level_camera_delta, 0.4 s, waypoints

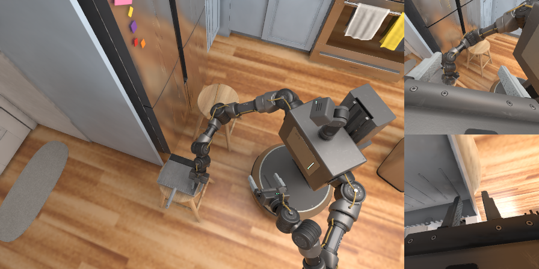R -114 1722 417, -20 82 -54, 94 0 -35, 38. L 198 1187 328, -28 40 87, 93 32 16, 110. Camera 2205, -4 91 41, 100 5 0

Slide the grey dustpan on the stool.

R499506497500500500462 L500500500
